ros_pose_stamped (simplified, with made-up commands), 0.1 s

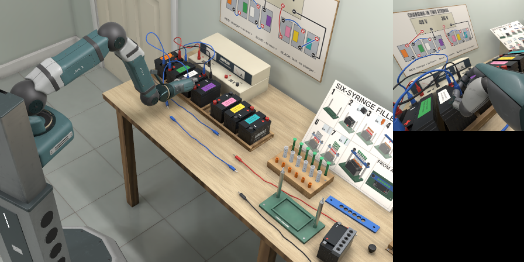R 727 -211 880, 88 26 -40, 35 -92 18, 0, tips 22 37 105, 20 57 107, 6 45 63. Base. Camera -800 -1076 2226, 64 35 -68, 49 -87 2
pose: {position: {x: 0.7275, y: -0.2112, z: 0.8805}, orientation: {x: -0.812, y: -0.198, z: -0.549, w: 0.024}}
gripper: {position: 0.0000}
thumb: {thumb_x: 0.0215, thumb_y: 0.0371, thumb_z: 0.1051}
index: {index_x: 0.0196, index_y: 0.0570, index_z: 0.1072}
middle: {middle_x: 0.0065, middle_y: 0.0453, middle_z: 0.0626}
base: {forward: 0.0000, left: 0.0000, turn_left: 0.000}

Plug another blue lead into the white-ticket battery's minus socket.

pose: {position: {x: 0.7275, y: -0.2117, z: 0.8807}, orientation: {x: -0.812, y: -0.198, z: -0.549, w: 0.023}}
thumb: {thumb_x: 0.0210, thumb_y: 0.0396, thumb_z: 0.1036}
index: {index_x: 0.0199, index_y: 0.0540, index_z: 0.1058}
middle: {middle_x: 0.0065, middle_y: 0.0453, middle_z: 0.0627}
base: {forward: 0.0001, left: 0.0000, turn_left: -0.001}
